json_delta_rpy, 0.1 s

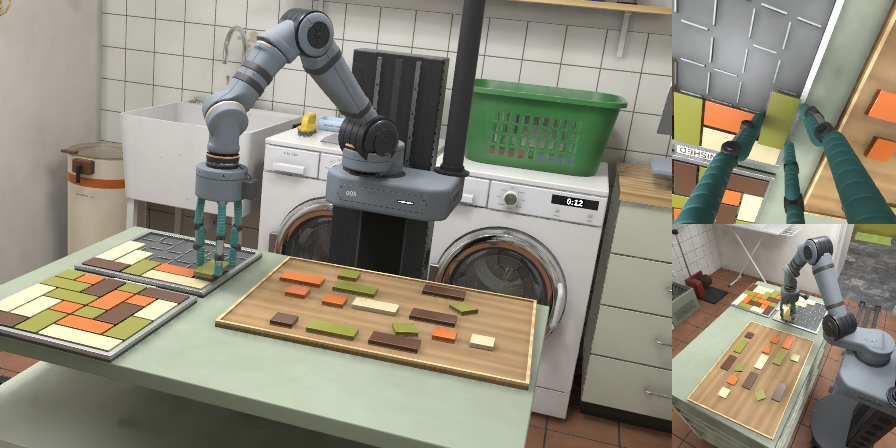R 513 -190 40, 0 0 -100, -87 50 0, 58. Camera 1891 456 573, -92 -27 -27, -31 95 9

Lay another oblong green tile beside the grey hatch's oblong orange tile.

{"arm": {"position": {"x": 0.2, "y": 0.0, "z": -2.4}, "grip": 0.38}}
